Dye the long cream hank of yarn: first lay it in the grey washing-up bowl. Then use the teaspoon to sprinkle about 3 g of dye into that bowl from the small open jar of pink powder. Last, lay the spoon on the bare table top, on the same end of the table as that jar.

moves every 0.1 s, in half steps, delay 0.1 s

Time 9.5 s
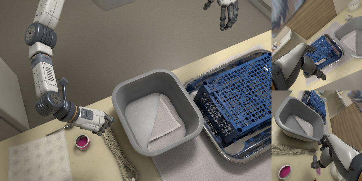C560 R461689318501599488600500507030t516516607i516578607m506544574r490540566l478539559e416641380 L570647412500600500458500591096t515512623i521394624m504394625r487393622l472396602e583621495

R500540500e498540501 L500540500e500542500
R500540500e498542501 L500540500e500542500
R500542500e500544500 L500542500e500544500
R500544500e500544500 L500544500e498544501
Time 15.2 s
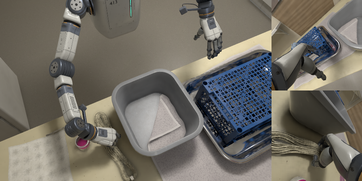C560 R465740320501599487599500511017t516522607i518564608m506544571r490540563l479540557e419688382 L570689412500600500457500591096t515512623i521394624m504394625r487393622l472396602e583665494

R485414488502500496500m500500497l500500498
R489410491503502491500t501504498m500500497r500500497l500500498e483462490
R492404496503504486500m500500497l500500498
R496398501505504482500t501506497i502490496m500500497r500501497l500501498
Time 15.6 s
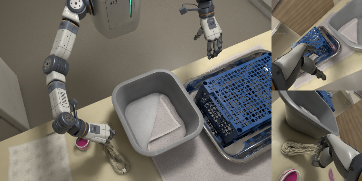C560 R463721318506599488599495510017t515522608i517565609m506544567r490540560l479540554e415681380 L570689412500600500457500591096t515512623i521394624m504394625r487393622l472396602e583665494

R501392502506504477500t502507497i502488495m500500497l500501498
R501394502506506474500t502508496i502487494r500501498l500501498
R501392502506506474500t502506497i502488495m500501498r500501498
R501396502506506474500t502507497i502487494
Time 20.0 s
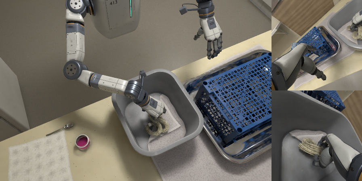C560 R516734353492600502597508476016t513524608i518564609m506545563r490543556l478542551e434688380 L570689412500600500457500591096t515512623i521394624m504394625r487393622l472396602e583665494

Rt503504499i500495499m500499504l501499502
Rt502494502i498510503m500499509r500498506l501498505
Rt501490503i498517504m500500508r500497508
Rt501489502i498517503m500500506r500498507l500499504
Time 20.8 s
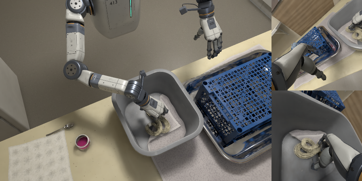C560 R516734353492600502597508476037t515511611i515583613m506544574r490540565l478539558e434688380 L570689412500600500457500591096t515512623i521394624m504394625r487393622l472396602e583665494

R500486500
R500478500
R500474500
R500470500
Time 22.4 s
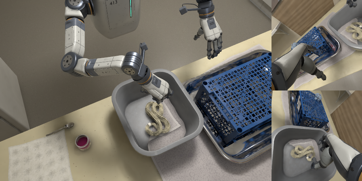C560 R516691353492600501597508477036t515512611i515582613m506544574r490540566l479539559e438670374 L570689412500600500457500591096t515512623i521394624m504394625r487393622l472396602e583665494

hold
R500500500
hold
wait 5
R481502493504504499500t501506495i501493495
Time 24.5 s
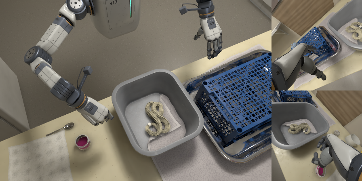C560 R460701337502597524583512445009t518529606i518563607m506543574r490540566l478539560e399674384 L570689412500600500458500591096t515512623i521394624m504394625r487393622l472396602e583665495

R401528475504516502500
R404532476503516505500
R406538479502516506500
R409544484501518504500
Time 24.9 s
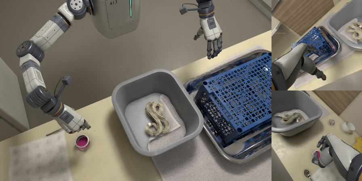C560 R438708332503596526575515436010t517529606i518564607m506543574r490540566l478539560e390672390 L570689412500600500458500591096t515512623i521394624m504394625r487393622l472396602e583665495

R417548488499520506500
R423554494497522507500
R430562499497522507500
R438568505496522508500
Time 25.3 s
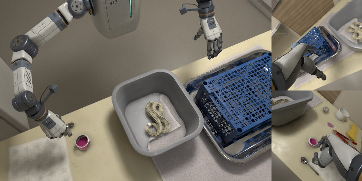C560 R420719330503597525563517424010t517529606i518564607m506543574r490540566l478539560e383671397 L570689412500600500458500591096t515512623i521394624m504394625r487393622l472396602e583665494

R445570511494522509500
R448572513492522510500
R453568513494522509500
R463554510494518506500
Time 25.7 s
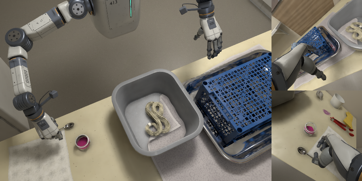C560 R407737332500598520547518413010t517529606i518564607m506544574r490540566l478539560e377667404 L570689412500600500457500591096t515512623i521394624m504394625r487393622l472396602e583665494

R476536507496512505500
R486520505
hold
hold
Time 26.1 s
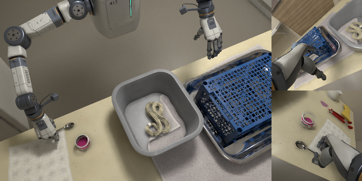C560 R403742333499598519541517411010t517529606i518564607m506543574r490540566l478539560e376667405 L570689412500600500457500591096t515512623i521394624m504394625r487393622l472396602e583665494

hold
R495512503
R488526508500502500500
R490532509
R494528506
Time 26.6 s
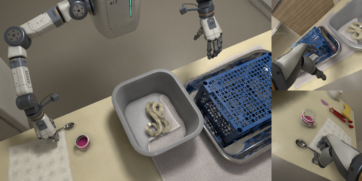C560 R402745334499598519541517410010t517529606i518564607m506544574r490540566l478539560e376667405 L570689412500600500458500591096t515512623i521394624m504394625r487393622l472396602e583665494

R498522501
R500520500
R499514503
Ri499502503
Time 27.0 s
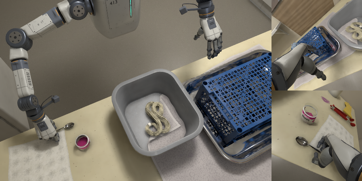C560 R401749334500598518541516410009t517529606i518563606m506543574r490540566l478539560e377669405 L570689412500600500458500591096t515512623i521394624m504394625r487393622l472396602e583665494

Ri499503503
hold
Rt500504501i500498503
R499508506i500498502
R499504506t500504500i500497502
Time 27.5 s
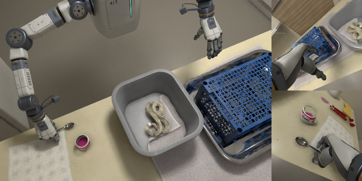C560 R402749334500599517541515410006t517531606i518561607m506543574r490540566l478539560e377669405 L570689412500600500457500591096t515512623i521394624m504394625r487393622l472396602e583665494

Rt500503500i500496501
Rt500503500i500496501
Ri500496501
R499504503t500503500i500496501
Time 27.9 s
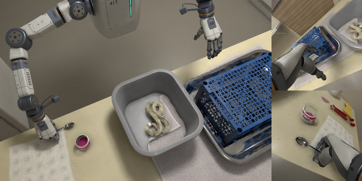C560 R401749334500598518541516410000t517535607i519556607m506543574r490540566l478539560e377669405 L570689412500600500457500591096t515512623i521394624m504394625r487393622l472396602e583665494

Ri500496501
Rt500499499i500499500
Rt501503497i501497498m500500499r500500499l501500499
Rt501507496i501494497m500500497r500500497l501500497
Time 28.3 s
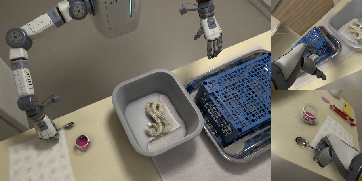C560 R401749334500598518541517410000t517535607i519554608m506543574r490540566l478539560e377669405 L570689412500600500457500591096t515512623i521394624m504394625r487393622l472396602e583665494

Ri501494497
Rt500504499i500497499m500500497r500500497
Rm500500497r500500497l500500498
Rm500500497l500500498
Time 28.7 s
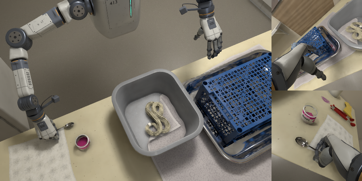C560 R401749334500598518541517410000t517537606i519553607m506544571r490540563l479539557e377669405 L570689412500600500458500591096t515512623i521394624m504394625r487393622l472396602e583665494

Rr500501498l500501498
hold
hold
R499498503
R499490503
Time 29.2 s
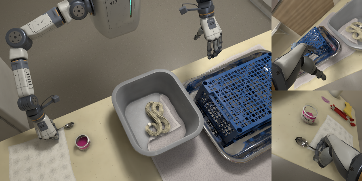C560 R401749334499598518541517410000t517537606i519553607m507544568r490541561l479540555e377669405 L570689412500600500458500591096t515512623i521394624m504394625r487393622l472396602e583665494

R500482500
R502480499
R499480498
R500480500t501504498i501496498
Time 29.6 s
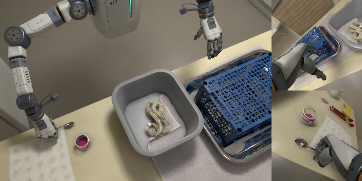C560 R401745335499598519541517410000t517537606i519552607m507543568r490541561l479540555e376667406 L570689412500600500457500591096t515512623i521394624m504394625r487393622l472396602e583665494

R502480499t501505497m500501499r500501499l500500499
R500480500
R500482500t501507497i501495498m500500497r500501498l500501498
R500486500
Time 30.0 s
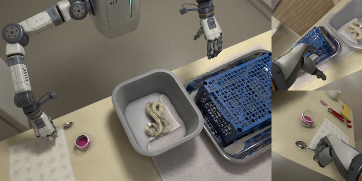C560 R401741335499598518541517410000t517537606i520552607m507544567r490541560l478540554e375664406 L570689412500600500457500591096t515512623i521394624m504394625r487393622l472396602e583665494

R500492500t501508496m500500497r500501498l500501498
Ri500494496m500501498r500501498
hold
hold
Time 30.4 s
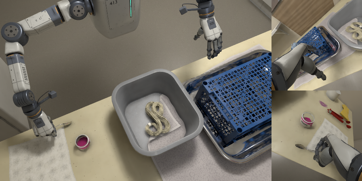C560 R401739335499598519541517410000t517539606i519552608m507545564r490542557l478542552e375663407 L570689412500600500458500591096t515512623i521394624m504394625r487393622l472396602e583665494

R500490500
R500480500
R500476500
R500480500
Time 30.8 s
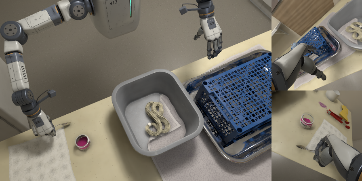C560 R401737335499598518541517410000t517538606i519552608m507545564r490543557l478542552e375662407 L570689412500600500457500591096t515512623i521394624m504394625r487393622l472396602e583665494

R500488500
hold
hold
R512502504506496501500
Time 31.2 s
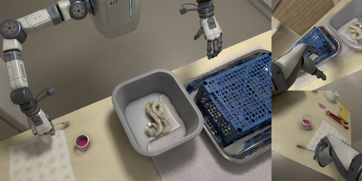C560 R401734335499598519541517410000t517538606i519552608m507545564r490543557l478542552e374660407 L570689412500600500457500591096t515512623i521394624m504394625r487393622l472396602e583665494

R527504511509492503500
R538506518512490504500t502507497i502492495m500500499r499501499l500500499
R549508522517486503500
R553510525519484504500e519532475
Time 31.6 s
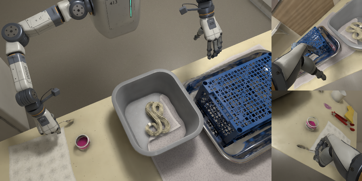C560 R408735338496596526546525415000t517538606i519552608m507545563r490543556l478542551e375664406 L570689412500600500457500591096t515512623i521394624m504394625r487393622l472396602e583665494

R552510523521486505500
R549510520518486505500
R542516520515488504500
R528522513511492502500
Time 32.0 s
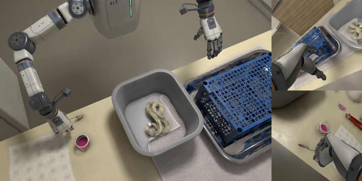C560 R419738343489592539554538425000t517538607i519551608m507545563r489543556l478542551e380671401 L570689412500600500457500591096t515512623i521394624m504394625r487393622l472396602e583665494

R509528503506496501500
R500530500
R497528499
R496526498
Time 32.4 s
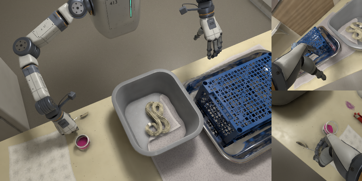C560 R421743344487590542555542428000t517538607i519551608m507545563r489543556l478542551e383675398 L570689412500600500458500591096t515512623i521394624m504394625r487393622l472396602e583665494

R496524498
R497520499
R497516499
R499514498t501509496
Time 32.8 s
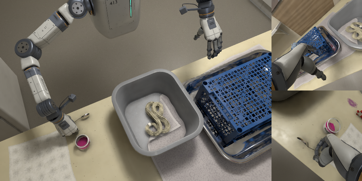C560 R420748344487590542555541428000t518537606i520549606m507545563r489543556l478542551e384677398 L570689412500600500457500591096t515512623i521394624m504394625r487393622l472396602e583665494

R499512498i501495498
Ri501496498
hold
hold
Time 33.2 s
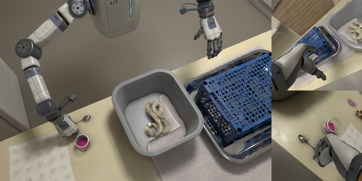C560 R420748343488590541555541427000t518538606i521548607m507545563r489543556l478542551e384678398 L570689412500600500457500591096t515512623i521394624m504394625r487393622l472396602e583665494

R501498504t501505497i499501498m500500503r500499502l501500501
R501490504t500497500i497509500m500499506r500499503l501498505
R498484501494500499500t500491502i497514501m500499510r501496507l500499506
R500482500487502495500t500491502i498513502m500499508r500498507l501498507
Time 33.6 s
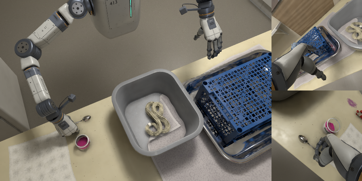C560 R420747343487590541555541427000t518538606i520553606m507544567r490542559l478540553e384677398 L570689412500600500457500591096t515512623i521394624m504394625r487393622l472396602e583665494

R501486502482502491500t500493502i499509501m500500506
R500488500477502487500t500497499i499504500r500501503
R500488500474504486500r500500502l500500501
R498490501471504486500
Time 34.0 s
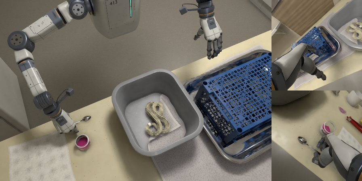C560 R420744343496597524557522421010t518530607i518565608m507544574r490540565l479539559e377668404 L570689412500600500458500591096t515512623i521394624m504394625r487393622l472396602e583665494

R498492501474504486500
R500490500478504488500
R500494500483502492500
R500496500488500493500
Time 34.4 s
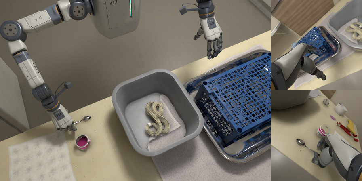C560 R421742342505600506556503417010t517530606i518565608m507544575r490540566l478539559e374660408 L570689412500600500457500591096t515512623i521394624m504394625r487393622l472396602e583665494

R500498500493500497500
R500500500
hold
hold
